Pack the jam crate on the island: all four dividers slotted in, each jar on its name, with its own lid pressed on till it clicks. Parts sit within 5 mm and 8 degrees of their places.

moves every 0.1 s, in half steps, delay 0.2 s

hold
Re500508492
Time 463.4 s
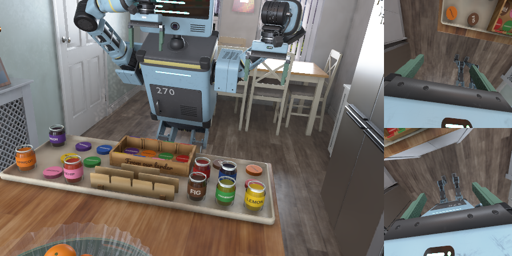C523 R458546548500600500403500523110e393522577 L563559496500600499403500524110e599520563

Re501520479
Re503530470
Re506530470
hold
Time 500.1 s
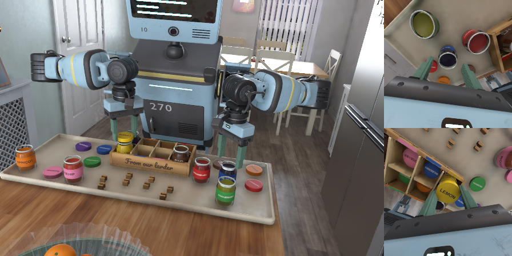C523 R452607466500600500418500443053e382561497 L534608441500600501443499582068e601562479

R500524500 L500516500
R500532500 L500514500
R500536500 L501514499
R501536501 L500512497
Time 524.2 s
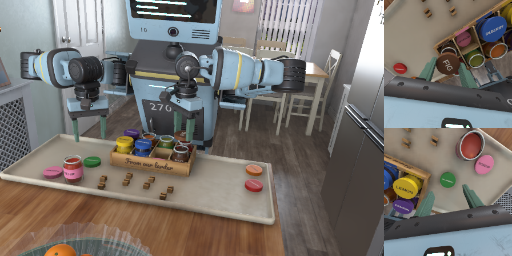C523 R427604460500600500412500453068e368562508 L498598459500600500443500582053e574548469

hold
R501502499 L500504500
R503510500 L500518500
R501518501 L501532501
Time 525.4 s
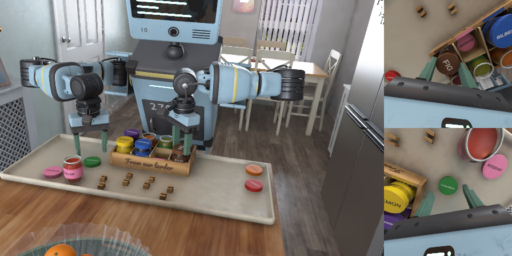C523 R427618461500600499411500454068e367569509 L498608459499600499443500582053e575554467

R500526497 L499536501
R500522497 L500534500503500500500
R500518497 L499518501e500500500
R500514497 L499502501
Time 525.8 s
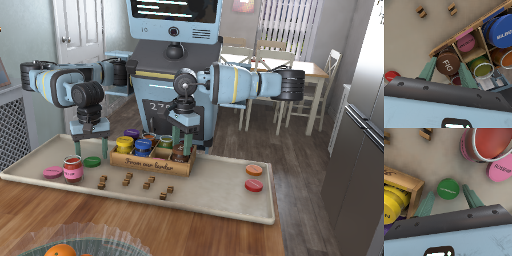C523 R427624461500600499411500454068e367572508 L498609459499600499443501582053e575554467

L499498501
hold
hold
R500500500500500500474 L500498503500500500515
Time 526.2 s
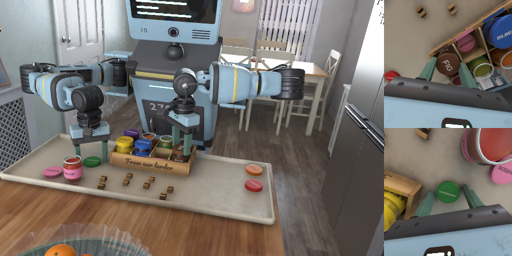C523 R427626460500600499411500454068e367573508 L498609459499600500443500582053e575553468

L500498500
hold
hold
R500496500 L500496500
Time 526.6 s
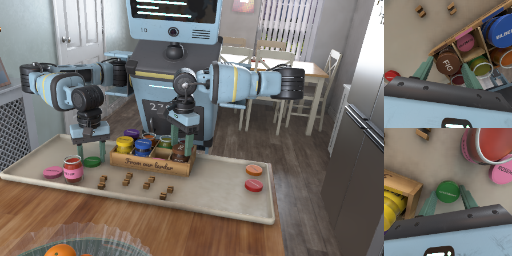C523 R427626460500600499411500454053e367572508 L498608459499600500443500582068e575553468

R500470500e503478500 L504474498
R501438501 L513450495500502500500
R510414504500498500500 L543448486500510500500
R523406508 L576466475500516500500
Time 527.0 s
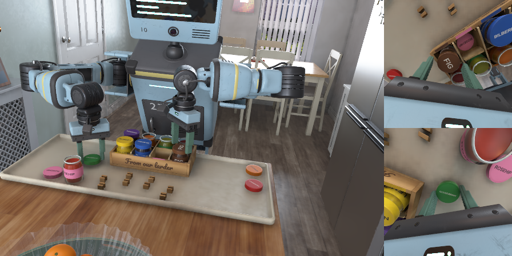C523 R427619460500600499411500454053e367568509 L499603458499600500443500582068e576550469

R543404510501498501500 L595480468500518500500
R560416515501496501500 L599494467500518500500
R579436521500494500500e549456471 L598500466500520500500e573520536
R591456525500494500500e557460466 L597502467501520499500e568520539
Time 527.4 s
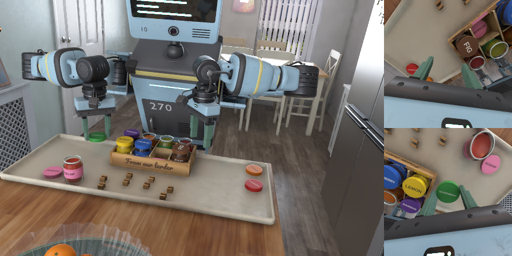C523 R435600463500600500412500452053e373559505 L518598452499600500454500589068e591553475

R601476526500494500500e565470462 L597504467501520499500e562518539
R603490525501494499500e568478462 L597510467500520500500
R604500526501494499500 L597514467499518499500
R606504528500494500500 L591518470499518499500
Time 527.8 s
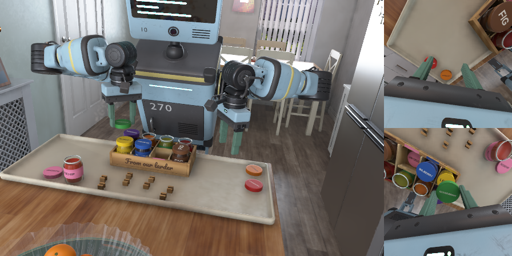C523 R456593468500600500415500448053e386552497 L539599445499600500468500595068e605557483

R603508528499492499500 L571524476500514500500
R597512525 L546526483500510500500
R574520520501496499500 L522518491
R550526514501496499500e542504487
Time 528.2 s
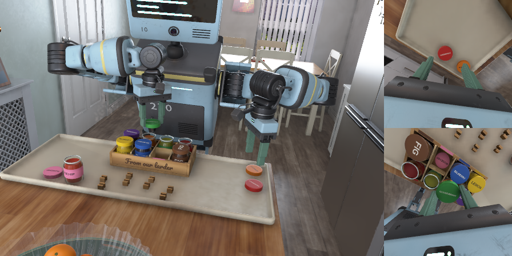C523 R478595474500600499417500444053e404551490 L554604440499600500478500598068e612562489

R526518508
hold
R500500500
hold
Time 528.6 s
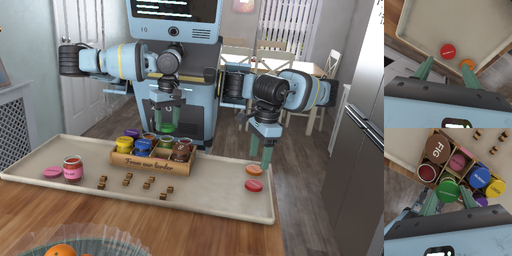C523 R485598476501600500418500443053e409551489 L555604440499600500479500598068e613563490

R500504500 L500502500
R500516500 L500508500
R500532500499500501500 L500518500
R500536500 L500530500
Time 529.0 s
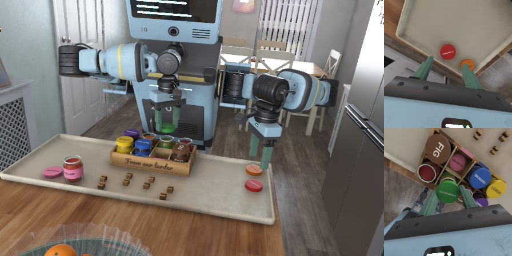C523 R485600476501600500418501443053e409552488 L555605440499600500479500598068e613563490

R500534500 L500536500501500499500
R501528499 L500540500
R500526500 L500542500
R500524500 L500540500
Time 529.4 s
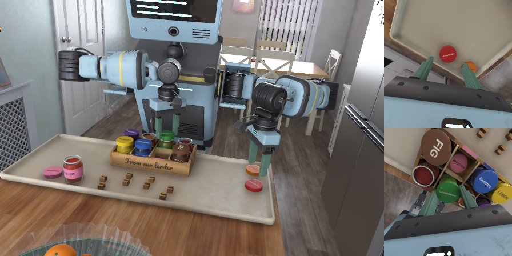C523 R485607476500600499418500443053e409556487 L555612440500600500479500598068e613566489

R500524500 L500538500e503508503
R500528500 L500534500e503502503
R500534500 L501530499e503508500
R499536499 L501524496e501508501
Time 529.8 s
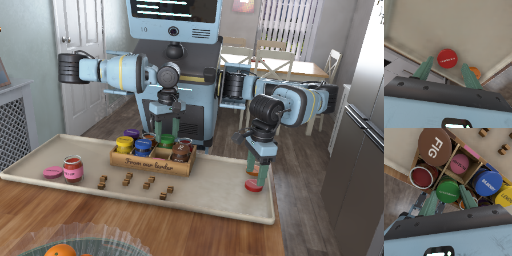C523 R485609476501600499418500443053e409557487 L555620440500600500479500598068e613568490

R499532499 L500522497
R500516500 L500516497
R500500500 L500514497
R500498500
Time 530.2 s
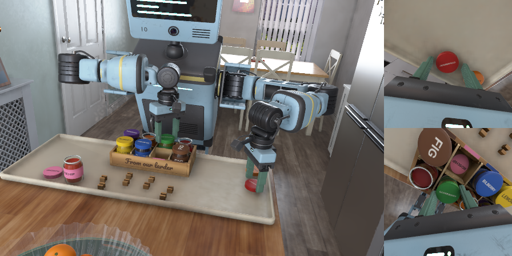C523 R485609476501600498418500443053e409557487 L555625440500600500479500598068e613569490

L500502500
hold
R500498500500500500515 L500500500500500500474
hold
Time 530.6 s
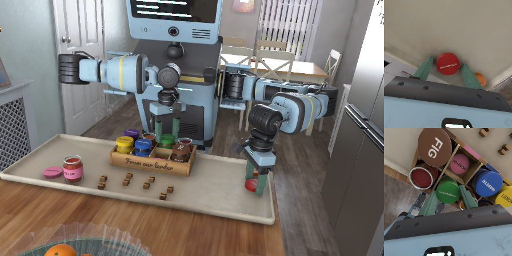C523 R485609476500600499418500443053e409557487 L555626440500600500479500598068e614570490

hold
hold
R499496499 L499496501
R494474497 L492472506500498500500
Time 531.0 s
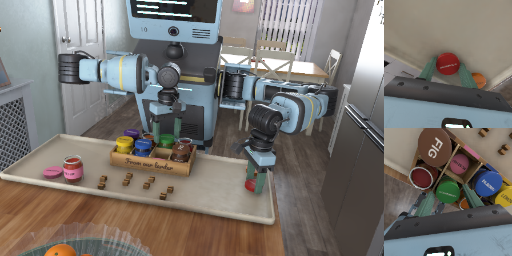C523 R485609476500600499418500443068e409557487 L555626440500600500479500598053e613570489

R484452491500502500500 L479446513500496500500
R454454473500508500500e465474517 L453438530500490500500
R423472453500514500500 L428442545500486500500
R408486444500516500500 L415448552500484500500e464464472
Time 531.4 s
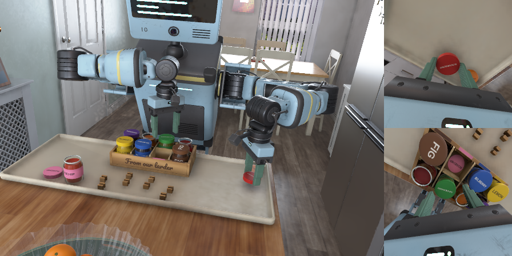C523 R481601473500600499417500445068e406553489 L550617443500600500475500597053e612567488

R407494441500516500500 L413452555500482500500e458462469
R409498442500516500500 L414456557501480501500e449462466
R410500444501516501500 L414458557501482501500e442462465
R409500442501516501500 L413458555501482501500e438460467
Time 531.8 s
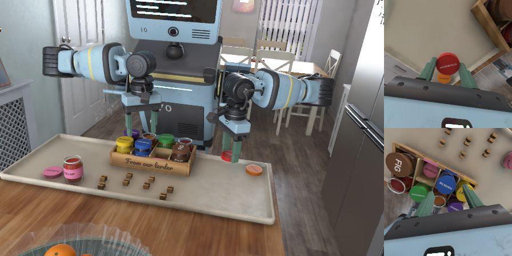C523 R462599461501600499411500455068e392554494 L532606455500600500462500593053e603559482

R410502444500516500500 L413462555500482500500e431458468
R408504444499516501500 L410468555500480500500e427458470
R408504444499516501500 L413476555501482501500e423460474
R410510444499516501500 L431496545501486501500
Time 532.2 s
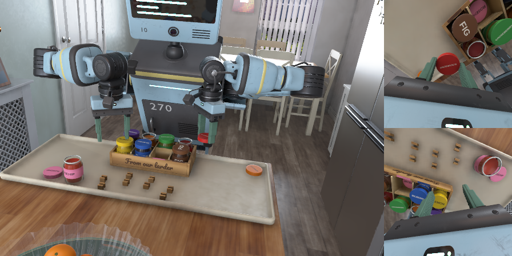C523 R442599449500600500406500466068e384556498 L512598467500600500450500587053e588550475

R416514446500514500500 L453512530501490501500
R433520457500512500500 L476512516501494501500
R455524469499508501500 L493504504
R478516485499504501500
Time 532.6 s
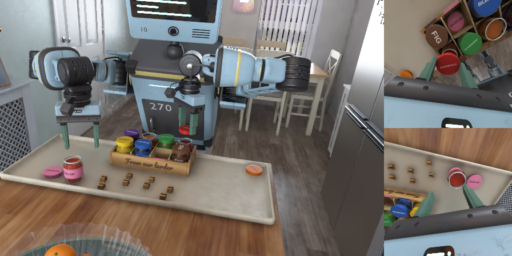C523 R424602438500600500403501476068e380559499 L501598474500600501443499582053e578546471

R493506496
hold
L500502500
hold
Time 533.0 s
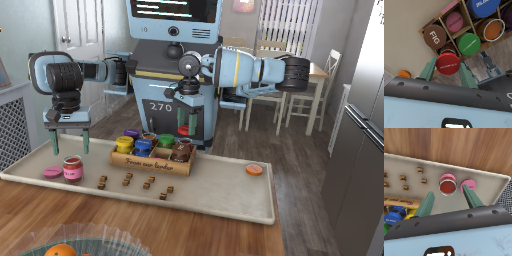C523 R421604436500600500402500478068e380561499 L501598474499600501443499582053e578546471

hold
R500504500 L500516500
R500508500 L500532500499500499500
R501514501 L500538500
